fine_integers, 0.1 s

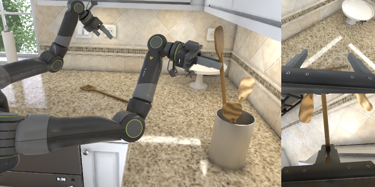R 666 -482 361, 31 -94 -14, 94 28 16, 11. L 727 239 339, 71 -3 -70, -1 -100 2, 110. Camera 7 -846 564, 62 67 -40, 74 -67 3
66646,-48201,36063,11581,13457,-8031,1119,72723,23866,33933,28744,-15,11984,11000

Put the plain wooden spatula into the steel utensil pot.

67771,-48879,32835,11720,14017,-8005,33,72754,23825,33926,28745,-13,11978,11000
